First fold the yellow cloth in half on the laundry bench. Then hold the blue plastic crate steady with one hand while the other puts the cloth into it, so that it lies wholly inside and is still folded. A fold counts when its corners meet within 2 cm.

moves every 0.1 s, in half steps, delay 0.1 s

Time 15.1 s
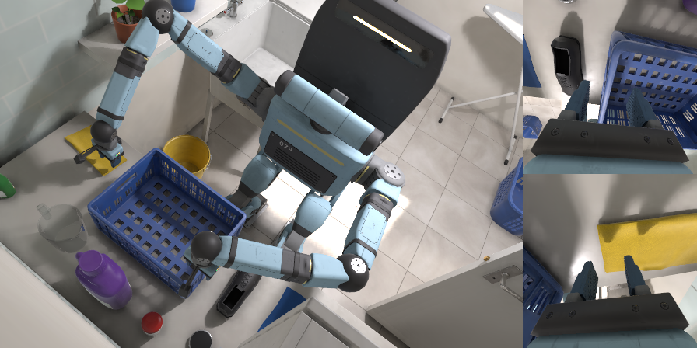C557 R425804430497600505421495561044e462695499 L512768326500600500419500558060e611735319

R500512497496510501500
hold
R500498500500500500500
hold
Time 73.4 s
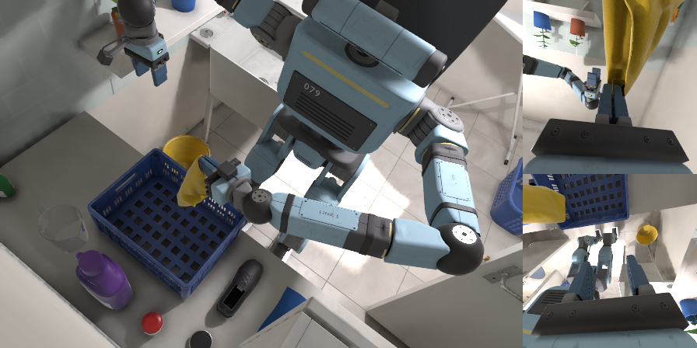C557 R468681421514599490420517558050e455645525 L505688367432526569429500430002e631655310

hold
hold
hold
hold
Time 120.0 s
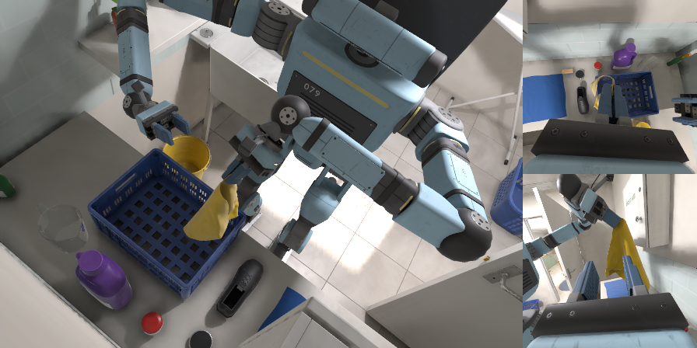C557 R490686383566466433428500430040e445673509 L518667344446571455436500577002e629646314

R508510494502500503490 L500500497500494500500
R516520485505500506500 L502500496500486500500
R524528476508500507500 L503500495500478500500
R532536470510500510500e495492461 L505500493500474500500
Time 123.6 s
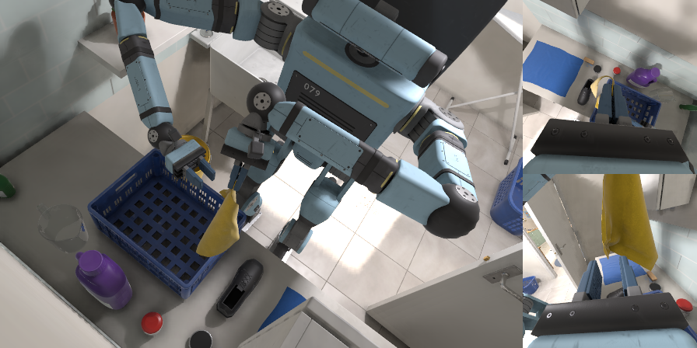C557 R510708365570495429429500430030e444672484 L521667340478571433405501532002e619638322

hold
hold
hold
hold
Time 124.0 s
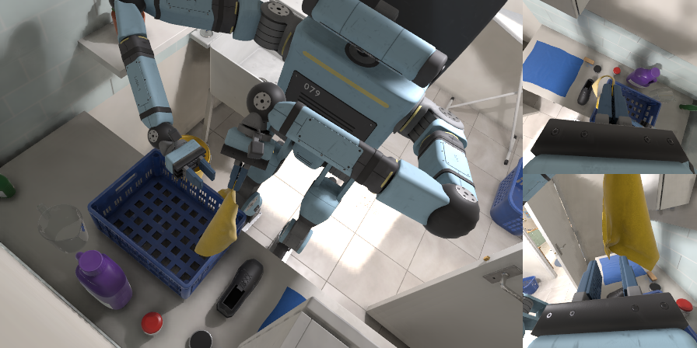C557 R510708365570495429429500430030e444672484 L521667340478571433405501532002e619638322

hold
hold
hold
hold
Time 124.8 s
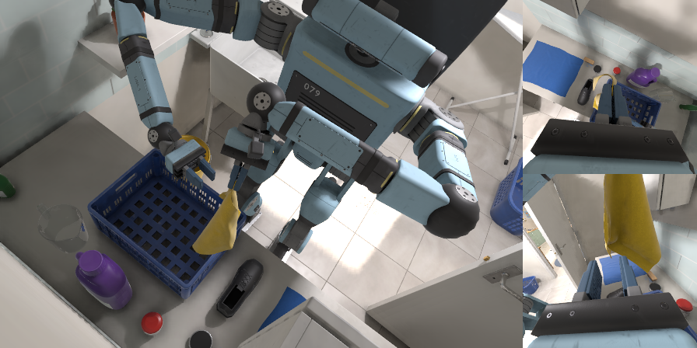C557 R510708365570495429429500430030e444672484 L521667340478571433405501532002e619638322

hold
hold
hold
hold
hold
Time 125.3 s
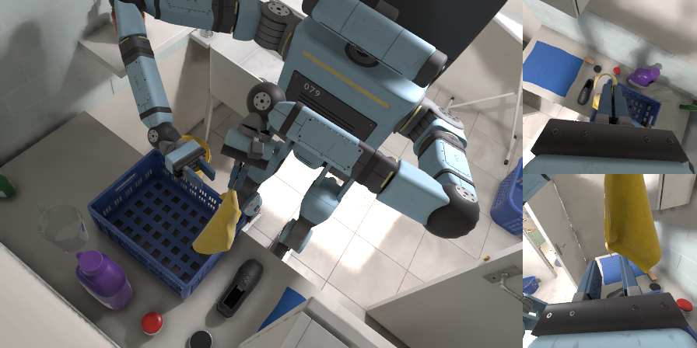C557 R510708365570495429429500430030e444672484 L521667340478571433405501532002e619638322

hold
hold
hold
hold
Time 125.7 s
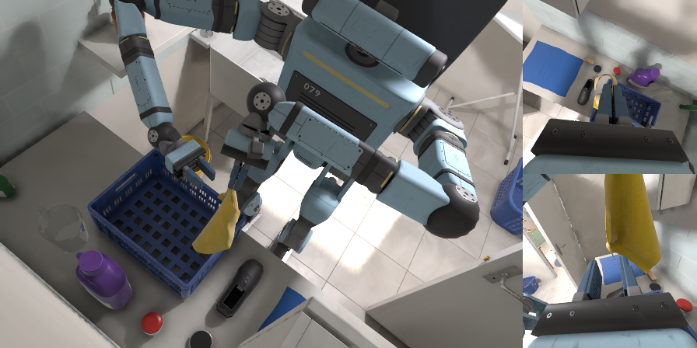C557 R510708365570495429429500430030e444672484 L521667340478571433405501532002e619638322

hold
hold
hold
hold
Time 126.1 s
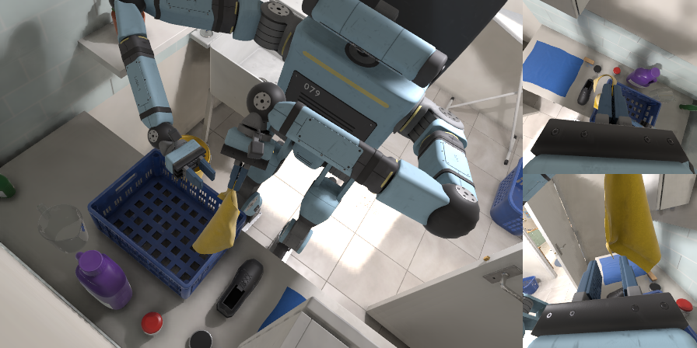C557 R510708365570495429429500430030e444672484 L521667340478571433405501532002e619638322

hold
hold
hold
hold
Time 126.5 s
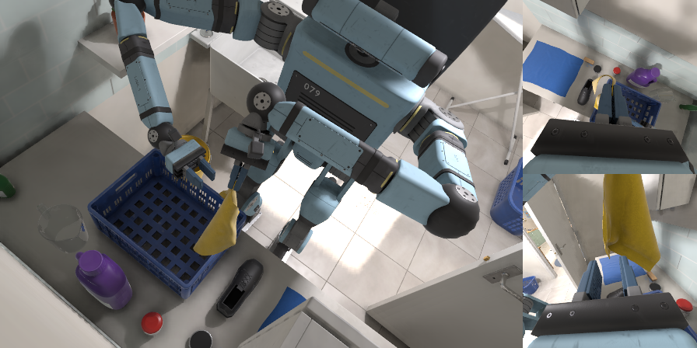C557 R510708365570495429429500430030e444672484 L521667340478571433405501532002e619638322

hold
hold
hold
hold
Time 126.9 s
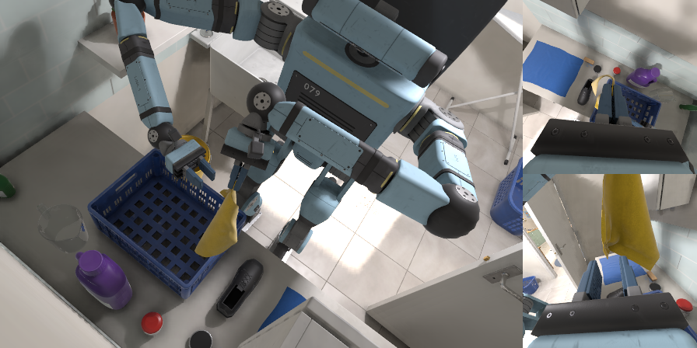C557 R510708365570495429429500430030e444672484 L521667340478571433405501532002e619638322

hold
hold
hold
hold
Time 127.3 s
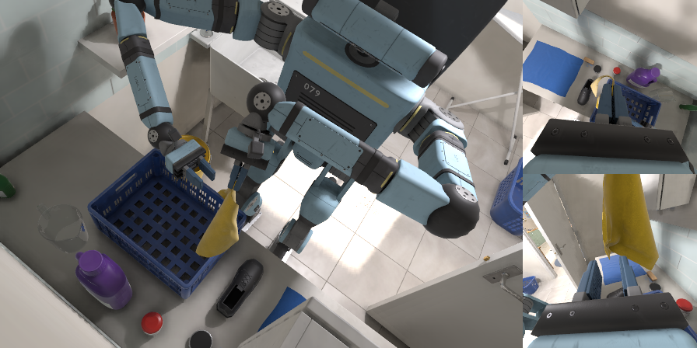C557 R510708365570495429429500430030e444672484 L521667340478571433405501532002e619638322

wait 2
R507500492
R516500485
R526500477e500504474
R531500471e503506462
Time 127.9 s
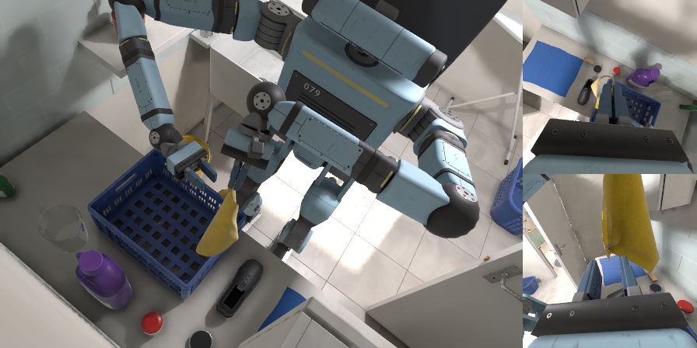C557 R511708363570495429429500430030e444673482 L521667340478571433405501532002e619638322

R534498468e503510462
R532498470e503514468
R526500477e503514472
R518500484e502510480
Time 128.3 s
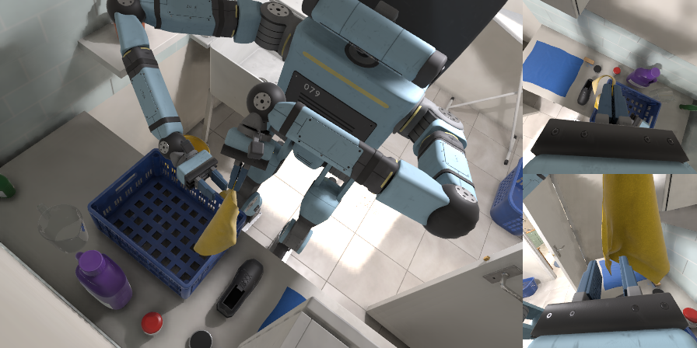C557 R519708357570495429429500430030e445675474 L521667340478571433405501532002e619638322

R508498491e501500489
hold
hold
hold
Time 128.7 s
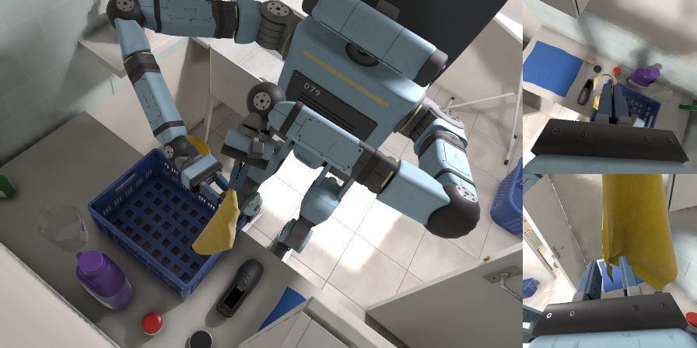C557 R521708354570495429429500430030e445676471 L521667340478571433405501532002e619637322

hold
hold
hold
hold
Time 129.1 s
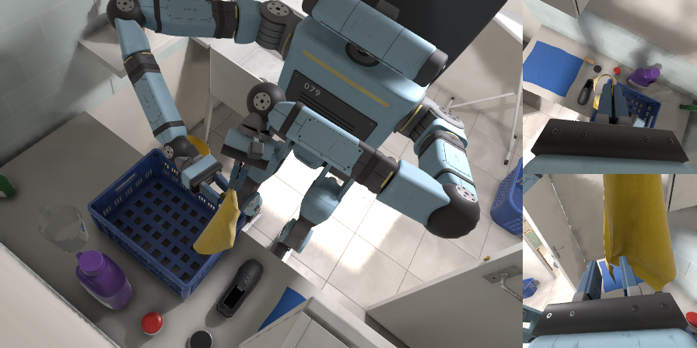C557 R521708355570495429429500430030e445676471 L521667340478571433405501532002e619637322

hold
hold
hold
hold
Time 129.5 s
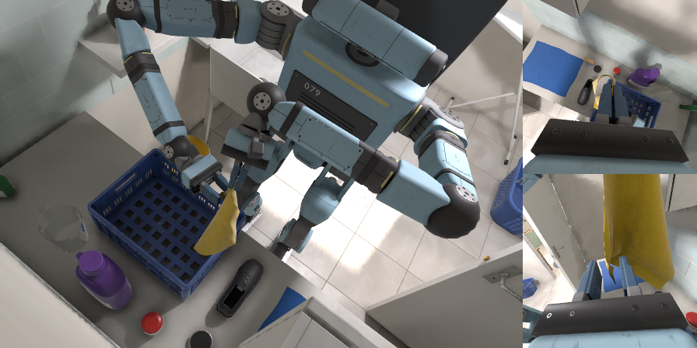C557 R521708355570495429429500430030e445676471 L521667340478571433405501532002e619637322

hold
hold
hold
hold
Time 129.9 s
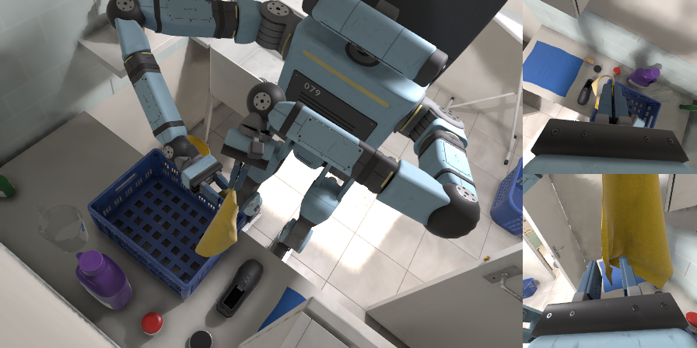C557 R521708355570495429429500430030e445676471 L521667340478571433405501532002e619637322

hold
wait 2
R503504498509500508500
R506506495517500515470
R505504496511502511500
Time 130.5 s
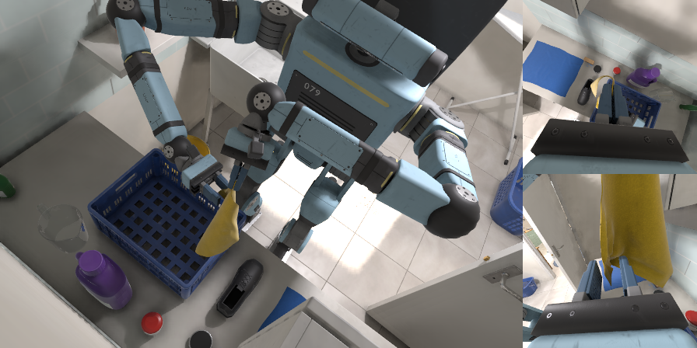C557 R521708354570499429429500430030e445674470 L521667340478571433405501532002e619637322

hold
R498500501500500500500
hold
hold
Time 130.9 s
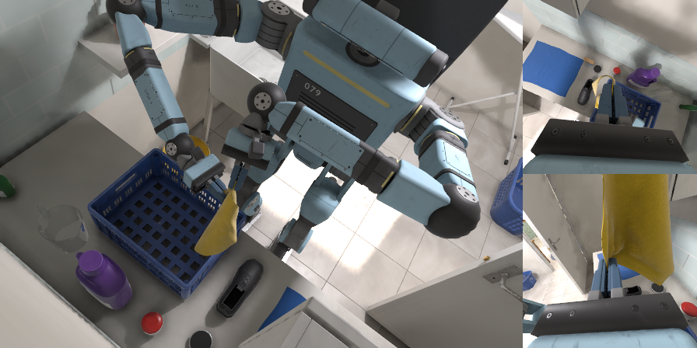C557 R522709354570505429428500430002e446670470 L521667340478571433405500532002e619637322

hold
hold
hold
hold
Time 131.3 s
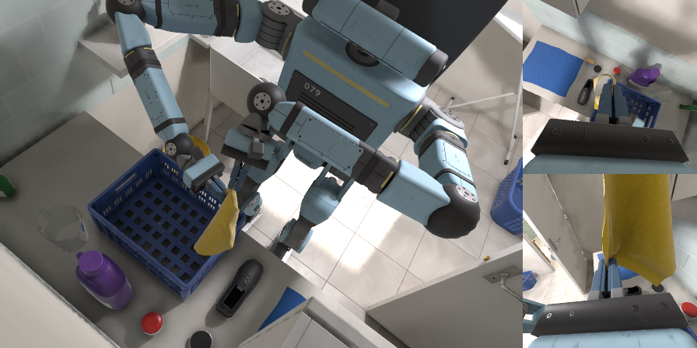C557 R522709354570505429429500430002e446670470 L522667340478571433405500532002e619637322

hold
hold
hold
hold
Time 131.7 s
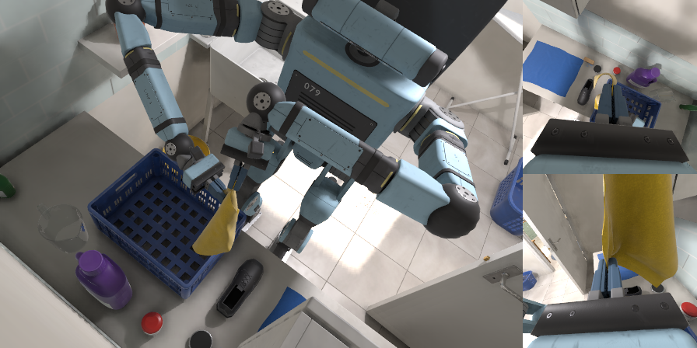C557 R522709354570505429429500430002e446670470 L521667340478571433405501532002e619637322

hold
hold
hold
hold
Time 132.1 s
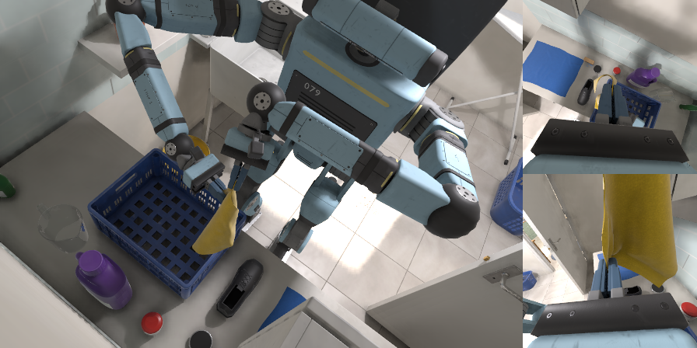C557 R522709354570505429429500430002e446670470 L521667340478571433405501532002e619637322

hold
hold
hold
hold
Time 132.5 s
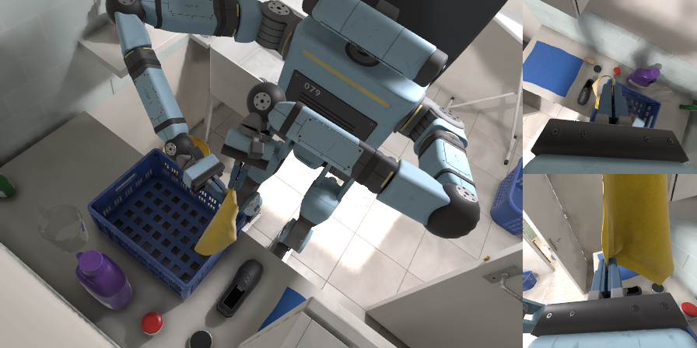C557 R522709354570505429429500430002e446670470 L521667340478571433405501532002e619637322

hold
hold
hold
hold
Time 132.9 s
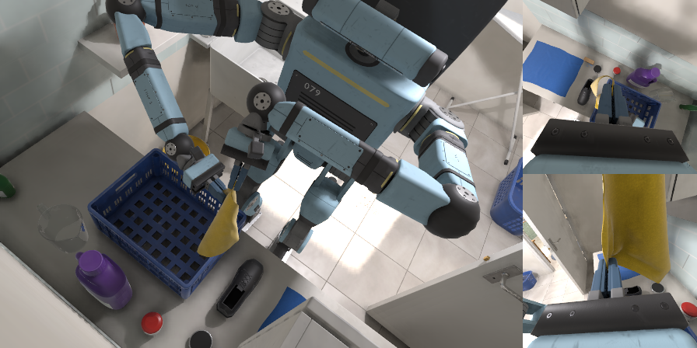C557 R522709354570505429429500430002e446670470 L521667340478571433405501532002e619637322

hold
hold
hold
hold
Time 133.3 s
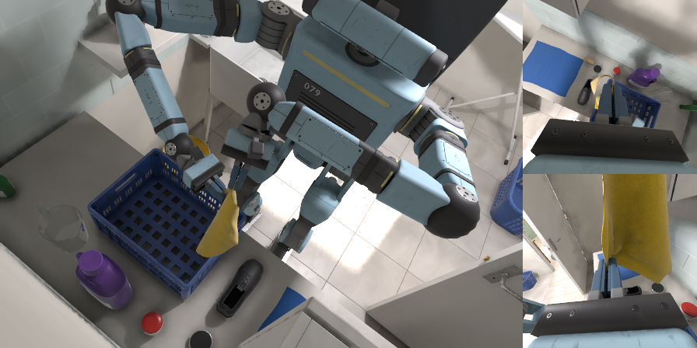C557 R522709354570505429429500430002e446670470 L521667340478571433405501532002e619637322

hold
hold
hold
hold
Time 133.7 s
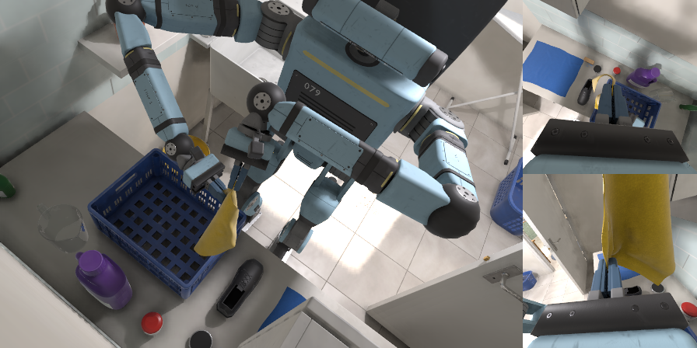C557 R522709354570505429429500430002e446670470 L521667340478571433405501532002e619637322

hold
hold
hold
hold
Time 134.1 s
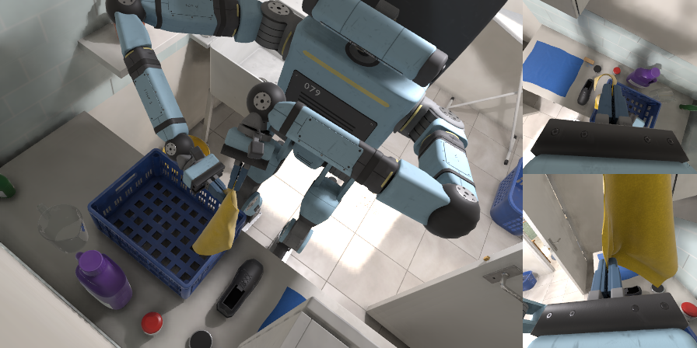C557 R522709354570505429429500430002e446670470 L521667340478571433405501532002e619637322

hold
hold
hold
hold
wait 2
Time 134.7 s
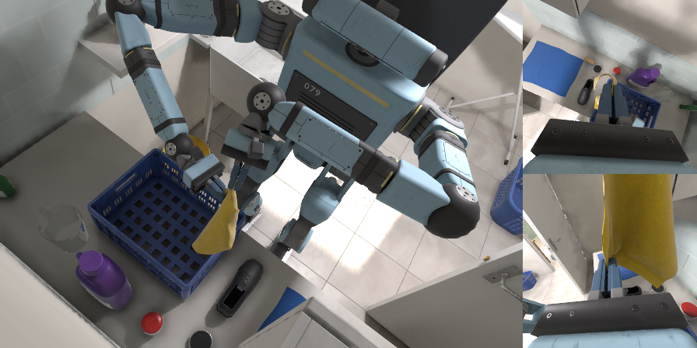C557 R522709354570505429429500430002e446670470 L521667340478571433405501532002e619637322

hold
hold
hold
hold
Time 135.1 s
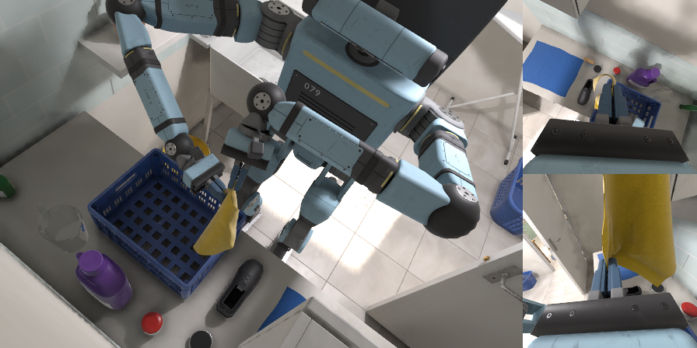C557 R522709354570505429429500430002e446670470 L521667340478571433405501532002e619637322

hold
hold
hold
hold
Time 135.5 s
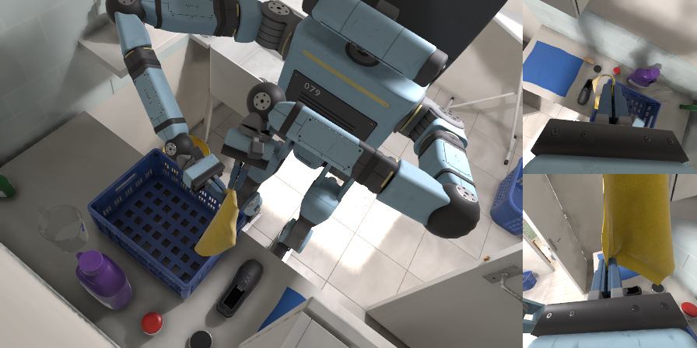C557 R522709354570505429429500430002e446670470 L521667340478571433405501532002e619637322

hold
hold
hold
hold
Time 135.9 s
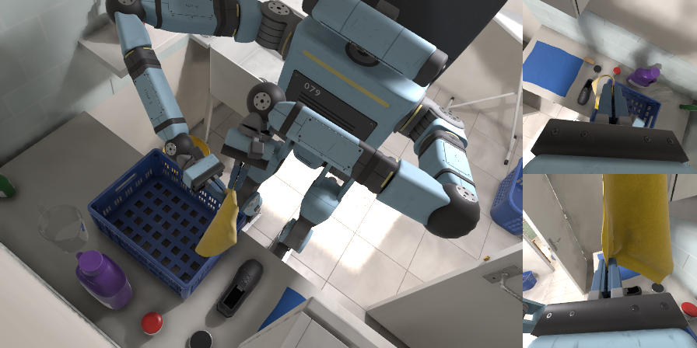C557 R522709354570505429429500430002e446670470 L521667340478571433405501532002e619637322

hold
hold
hold
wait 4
R502500503506504501500 L499504496506500498500
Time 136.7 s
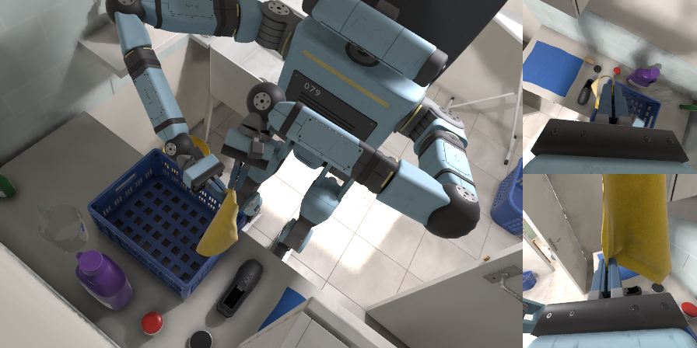C557 R522709354570505429429500430002e446670470 L521667340478571433405501532002e619637322

R505502509511510501500 L498508491512500496500
R508502514517516505500 L499514488518500494500
R511500517522520506500 L497518487522500493500
R512500519524522504500 L496520485524500491500
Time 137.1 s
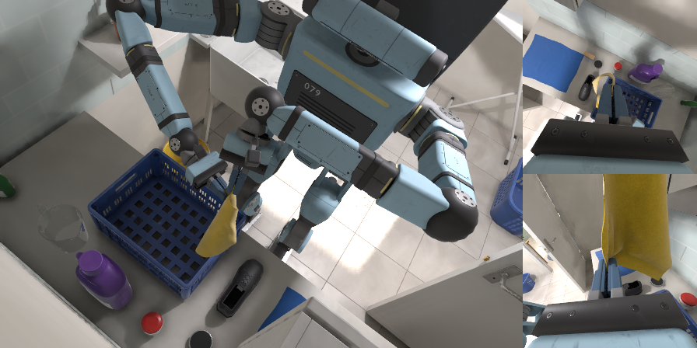C557 R523709356564512424424504436002e445672473 L521669338480577439405501532002e619640321

R511500517524522504500e497570525 L496518485524500491500
R506498518524522504500e499556518 L497520487524502491500
R508496517524522504500e501540507 L497522487524502491500
R512496516524522504500 L499522488525500490500
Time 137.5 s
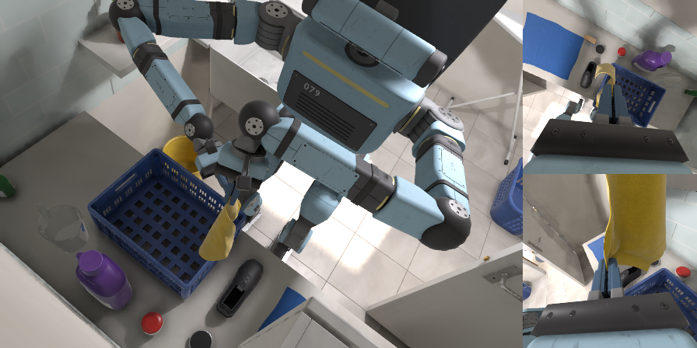C557 R525709360550529419414511451002e444684478 L520673335485588455406501533002e619646318

R512496516524522504500e505518483 L499524488525500490500
R510494513524522504500 L497524490524500491500
R510494513524522504500 L497524492524502491500
R511494514523522507500 L498524494524502491500
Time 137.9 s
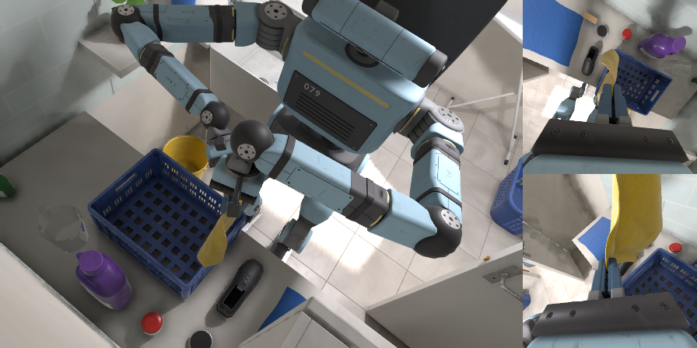C557 R527708363535546418406516469002e445688476 L520678333491596473406501533002e618652317

R511494514525522506500 L499526493524500491500
R511492511524524504500 L499526493524500491500
R511490511524522504500 L499526493525500490500
R510490510525522506500 L499526496524502489500
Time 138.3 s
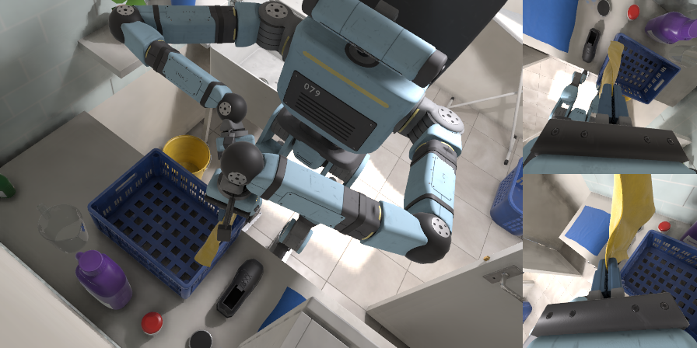C557 R530706367519562424402516489002e446683468 L519684331498600491406501534002e617658316

R510490510525522506500 L500526497523502490500e491510502
R510488510524522504500 L500526497524500491500e498502501
R512488509524522504500 L500526497524500491500e496514501
R511488507525522506500 L500526500524500491500e490528500
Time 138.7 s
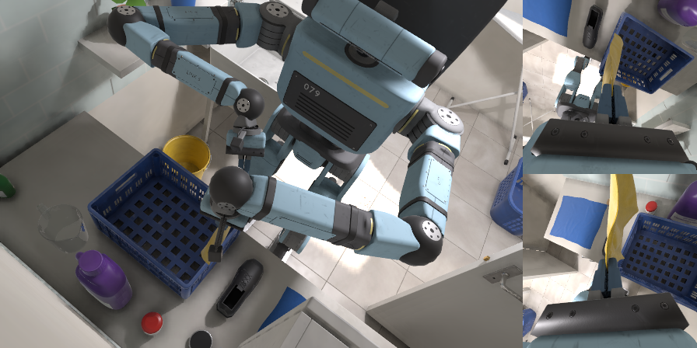C557 R532704369504575435401513508002e449675457 L519690330505599510407501536002e615662316

R509488505525522506500 L500528500524500491500e490530500
R511488504524522504500 L501528502525502490500e491528502
R511488504522522506500 L502526503524502491500e494520502
R508490504518518504500 L502520503518500494500e498508501
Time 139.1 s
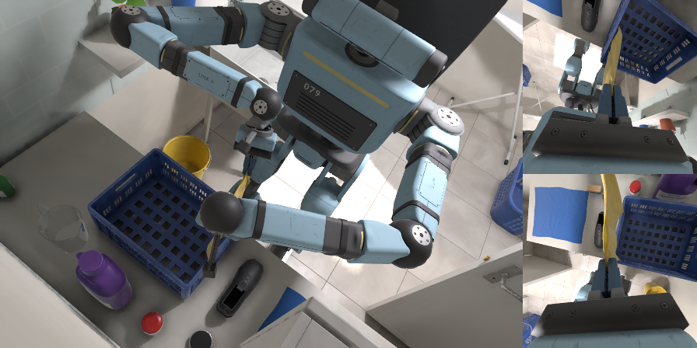C557 R534701370491586450404506527002e454666446 L520696330512595529407501536002e613668316

R505492503514512502500 L501514502513500495500e497502502
R501496502507506502500 L500508500e498502501
hold
R500500500
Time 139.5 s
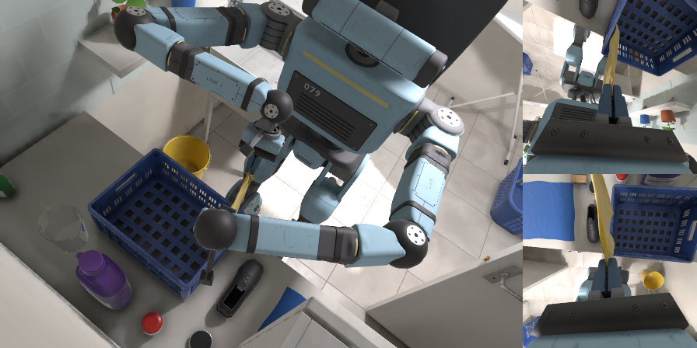C557 R536699371484591461407500536002e457662441 L520699331516591539407500537002e612669317

hold
hold
hold
hold
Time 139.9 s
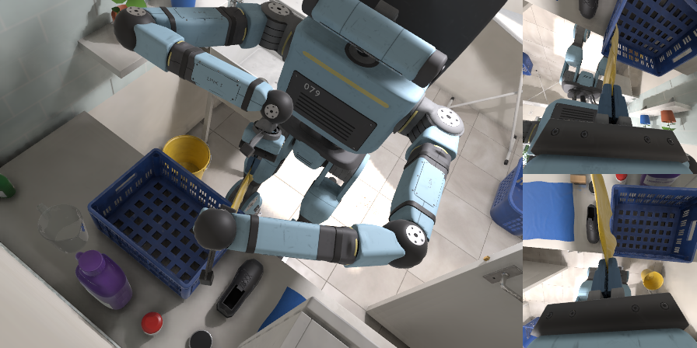C557 R536699371484591461407500536002e457662441 L520699331516591539407500537002e612669316

hold
hold
hold
hold
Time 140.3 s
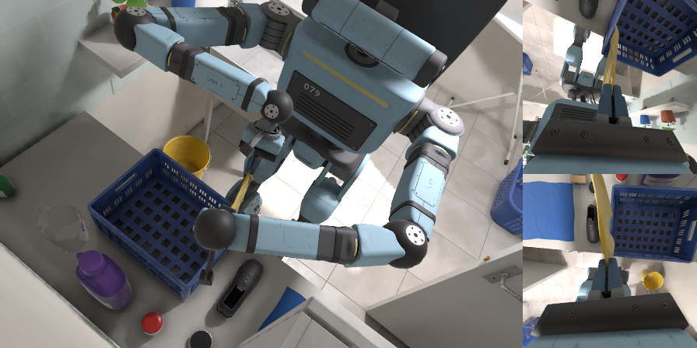C557 R536699371484591461407500536002e457662441 L520699331516591539407500537002e612669316

hold
hold
hold
hold
hold
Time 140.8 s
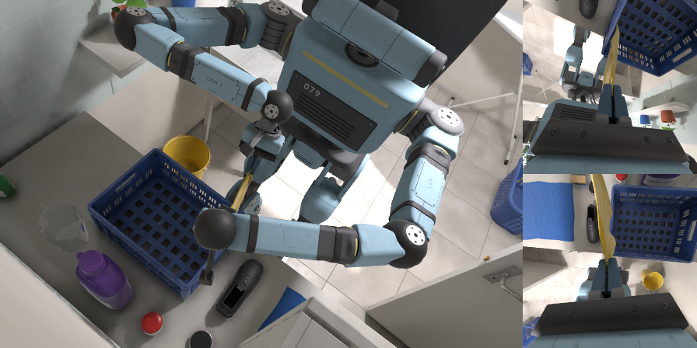C557 R536699371484591461407500536002e457662441 L520699331516591539407500537002e612669316

hold
hold
hold
R509504495502500499500 L509504498
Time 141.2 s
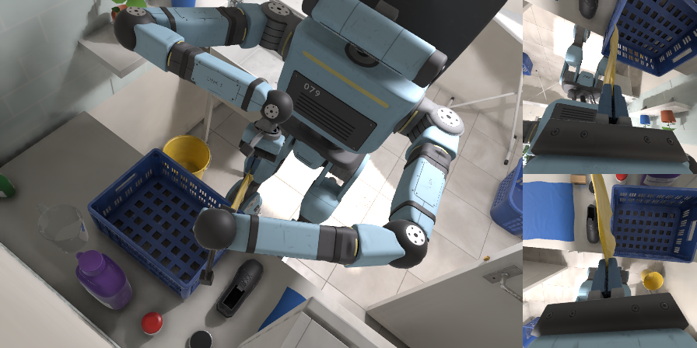C557 R536699371484591461407500536002e457662441 L520699331516591539407500537002e612669316

R519510492 L518510494
R524514489502502499500 L524512489
R527514489 L527512486
R531518488502500499500 L532516485
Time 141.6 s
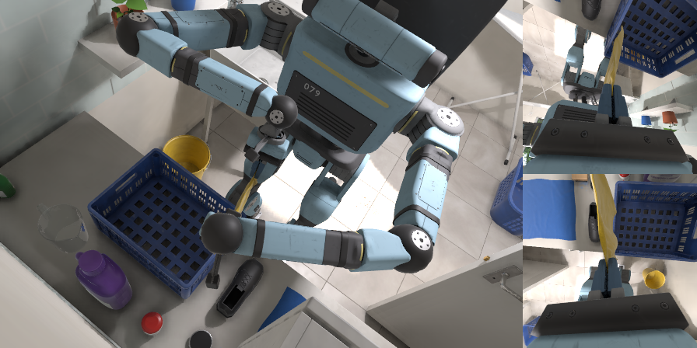C557 R540702369485591462407500537002e459663437 L524701329516591539407500537002e615670314

R537522486502500496500 L535520486
R544526481 L542524482
R551528478503500498500 L550528479500502500500
R560534476503500495500 L556532474e554508478
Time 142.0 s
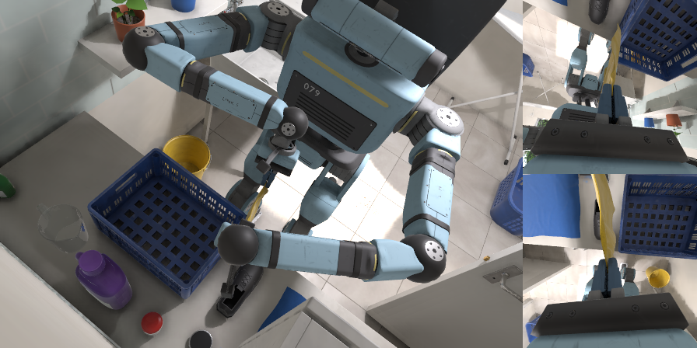C557 R549707366487592463407502537002e464665428 L533706326516591538407500537002e624673310

R564542475503502495500 L562536472e561514477
R567548473502502496500 L566544471e567522478
R572552469502500496500 L569552471498502501500
R577560468503500495500 L574556468
